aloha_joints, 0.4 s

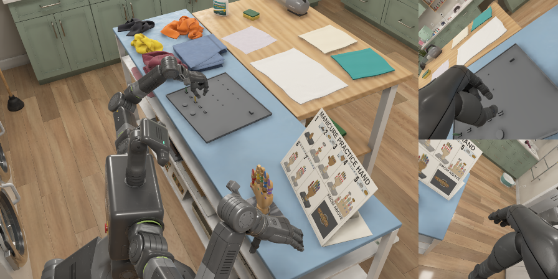R joints 157 69 -87 94 -82 108 -154, 411 -399 323, 0 0 -100, 100 0 0, 96, tips 15 -12 123, 21 106 124, 4 106 125, -13 107 122, -28 104 102. L joints 143 97 -89 113 78 -91 29, 411 510 167, 11 2 -99, -95 -30 -11, 4, tips 15 -33 124, 16 -60 125, 6 -43 74, -10 -40 66, -21 -39 59. Torso joints 144. Base. Camera 146 -986 1296, 14 72 -68, 97 -24 -5
[2.491, 1.691, -1.561, 1.966, 1.368, -1.592, 0.508, 0.04, 0.015, -0.033, 0.124, 0.016, -0.060, 0.125, 0.006, -0.043, 0.074, -0.010, -0.040, 0.066, -0.021, -0.039, 0.059, 2.737, 1.208, -1.514, 1.637, -1.439, 1.890, -2.687, 1.00, 0.015, -0.012, 0.123, 0.021, 0.106, 0.124, 0.004, 0.106, 0.125, -0.013, 0.107, 0.122, -0.028, 0.104, 0.102, 0.144, 0.000, 0.000, 0.000]

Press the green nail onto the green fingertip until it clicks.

[2.548, 1.780, -1.643, 1.706, 1.353, -1.504, 0.166, 0.04, 0.015, -0.033, 0.124, 0.015, -0.060, 0.125, 0.006, -0.043, 0.074, -0.010, -0.040, 0.065, -0.021, -0.039, 0.059, 2.734, 1.210, -1.516, 1.640, -1.440, 1.887, -2.687, 1.00, 0.015, -0.012, 0.123, 0.021, 0.106, 0.124, 0.004, 0.106, 0.125, -0.013, 0.107, 0.122, -0.028, 0.104, 0.102, 0.145, 0.000, 0.000, 0.000]
